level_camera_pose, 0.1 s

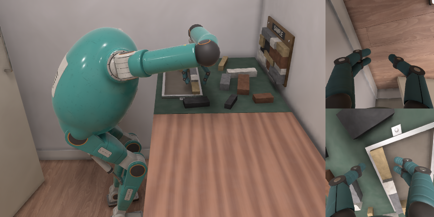R 138 613 1368, 1 100 1, -95 0 31, 64, tips 0 -41 145, 12 40 147, -12 40 147. L -503 1236 1741, -4 100 6, -27 5 -96, 40, tips 0 29 146, 12 -28 147, -12 -28 147. Base. Camera 1484, -2 49 87, 100 3 0
R535653592501600501405500531064t500500500i500500500m500500500 L374809685496600506473505404040t500500500i500500500m500500500 B500500500

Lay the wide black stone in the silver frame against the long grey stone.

R534653585500600500418500557065t500499500i500501500m500501500
